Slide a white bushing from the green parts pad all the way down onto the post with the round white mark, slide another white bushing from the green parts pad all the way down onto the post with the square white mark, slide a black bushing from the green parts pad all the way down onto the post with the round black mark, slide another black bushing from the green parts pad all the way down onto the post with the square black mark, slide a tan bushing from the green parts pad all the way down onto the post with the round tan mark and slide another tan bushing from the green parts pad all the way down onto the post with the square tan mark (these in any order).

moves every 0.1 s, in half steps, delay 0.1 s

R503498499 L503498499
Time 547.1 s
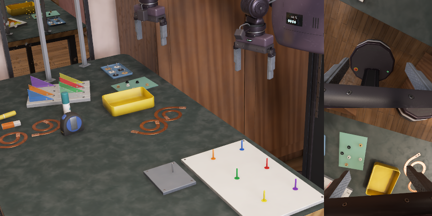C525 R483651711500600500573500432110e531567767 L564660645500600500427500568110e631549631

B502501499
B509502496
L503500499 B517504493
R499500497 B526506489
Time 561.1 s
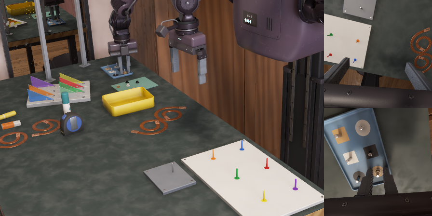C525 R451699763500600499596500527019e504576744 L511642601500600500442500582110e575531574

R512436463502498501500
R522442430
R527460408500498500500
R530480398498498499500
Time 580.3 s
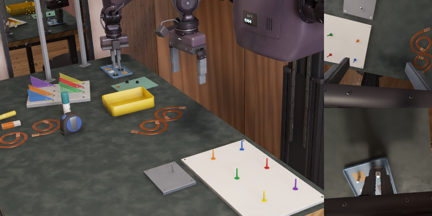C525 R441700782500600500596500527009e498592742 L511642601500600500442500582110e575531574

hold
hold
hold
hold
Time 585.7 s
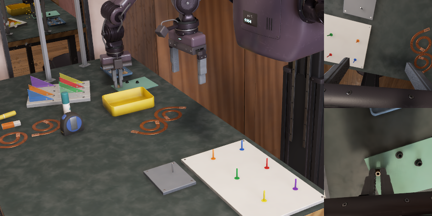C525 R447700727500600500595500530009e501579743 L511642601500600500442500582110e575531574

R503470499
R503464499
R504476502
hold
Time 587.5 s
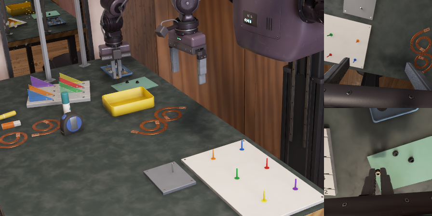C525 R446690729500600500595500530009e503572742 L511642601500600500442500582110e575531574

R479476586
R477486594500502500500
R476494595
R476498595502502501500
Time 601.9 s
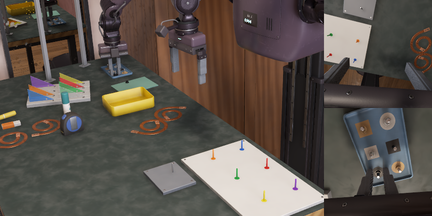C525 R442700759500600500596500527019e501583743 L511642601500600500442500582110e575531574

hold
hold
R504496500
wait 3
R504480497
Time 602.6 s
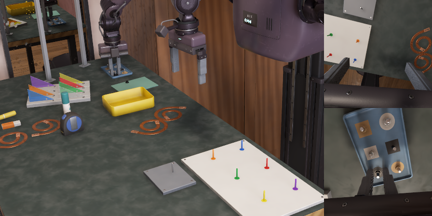C525 R442700760500600500596500527018e501583743 L511642601500600500442500582110e575531574

R505462494
R516454477500498500500
R530458455
R541472438500496500500
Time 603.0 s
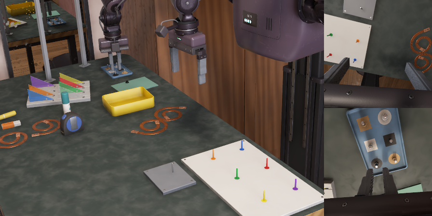C525 R444693756500600500596500527018e503576743 L511642601500600500442500582110e575531574

R548488428
R547500430500498500500
R541504438500496500500
R525514459
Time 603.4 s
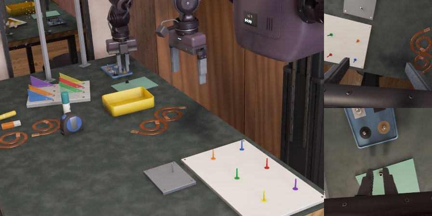C525 R453691741500600500596500529018e507567743 L511642601500600500442500582110e575531574

R511522483
R505518496
hold
R504498500
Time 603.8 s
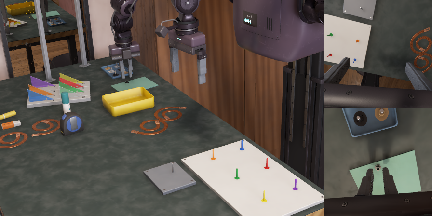C525 R455695737500600500595500530018e507569743 L511642602500600500442500582110e575531574

hold
R503498499
R503510499
R503520499
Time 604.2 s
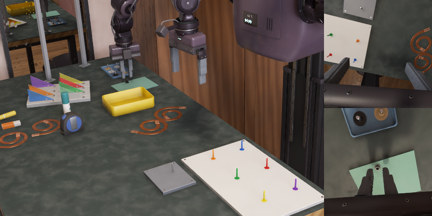C525 R455695737500600500595500530018e507569743 L512642601500600500442500582110e575531574

R502522501
R502516501
R503508499
hold
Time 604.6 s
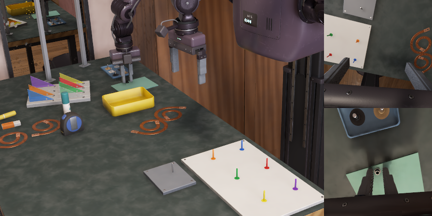C525 R455699737500600500595500530018e506572744 L511642602500600500442500582110e575531574

hold
R503498499500500500482
hold
hold
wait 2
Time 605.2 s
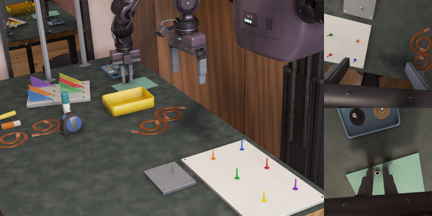C525 R455700737500600500595500530013e505573744 L511642601500600500442500582110e575531574

hold
R502496501
R502490501
R503482499
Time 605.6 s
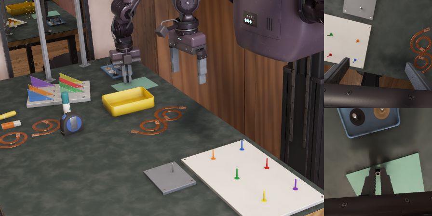C525 R455699737500600500595500530009e505572744 L511642601500600500442500582110e575531574

R503470499
R503464499
R503476499
hold
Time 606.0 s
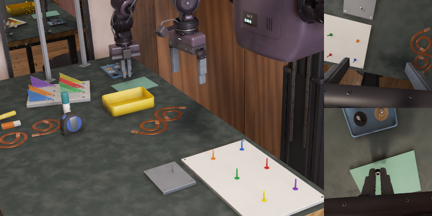C525 R455693737500600500595500530009e507568743 L511642601500600500442500582110e575531574

hold
hold
hold
hold
R501478512
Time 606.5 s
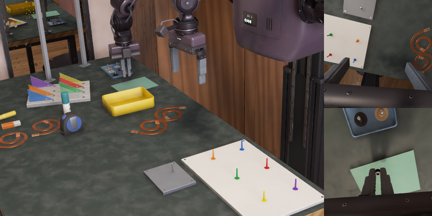C525 R455693737500600500595500530009e507568743 L511642601500600500442500582110e575531574

R496460529500502500500
R488460559
R480472587500502500500
R478486601
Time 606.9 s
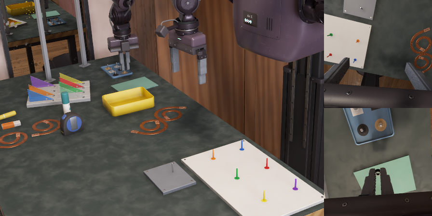C525 R453687744500600500596500530009e509564743 L512642601500600500442500582110e575531574

R478498601500504500500
R480506591
R484512575
R491522549501502503500
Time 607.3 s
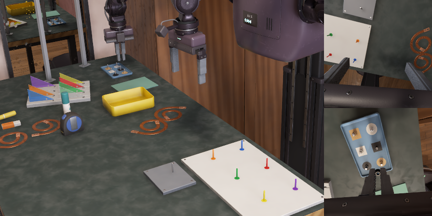C525 R448687766501600499596499527009e506569743 L511642602500600500442500582110e575531574

R497528528
R501524512
R501514503
R503506499
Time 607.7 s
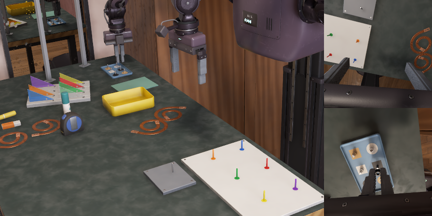C525 R446692773500600499596500527009e503576744 L511642601500600500442500582110e575531574

hold
hold
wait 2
R503500499
R503504499
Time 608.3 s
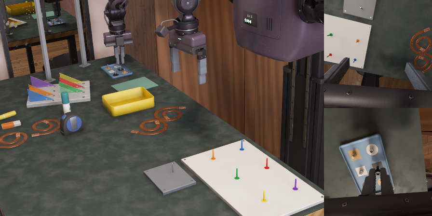C525 R446693773500600500596500527009e503577744 L511642601500600500442500582110e575531574

R503506499
R503508499
R504508497
R504508497
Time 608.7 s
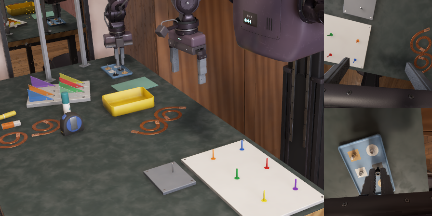C525 R446695773500600500596500527009e503579744 L511642601500600500442500582110e575531574

R503510499
R503510499
R504510500
R504508500
